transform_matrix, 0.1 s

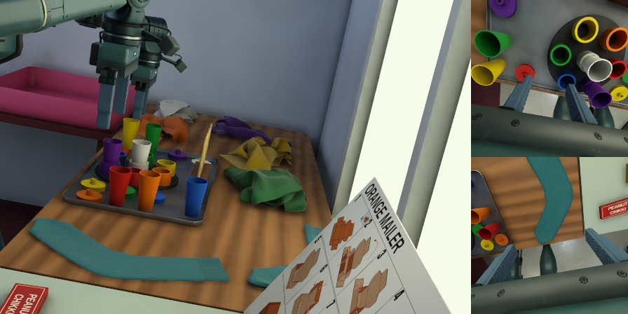R 407 -229 1033, 0 0 -100, 0 -100 0, 110. L 374 296 921, -1 0 -100, 1 -100 0, 55. Base. Camera 610 -1281 1292, 2 96 -27, 98 3 18
right matrix: 1.000 -0.001 0.000 0.407 -0.001 -1.000 0.001 -0.229 0.000 -0.001 -1.000 1.033; gripper: 0.110
left matrix: 1.000 0.013 -0.009 0.374 0.013 -1.000 -0.004 0.296 -0.010 0.004 -1.000 0.921; gripper: 0.055
base: 0.000 0.000 0.000

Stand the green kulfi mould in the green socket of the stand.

right matrix: 1.000 0.000 0.000 0.407 0.000 -1.000 0.000 -0.229 0.000 0.000 -1.000 1.033
left matrix: 1.000 0.013 -0.008 0.388 0.013 -1.000 -0.001 0.346 -0.008 0.001 -1.000 0.913
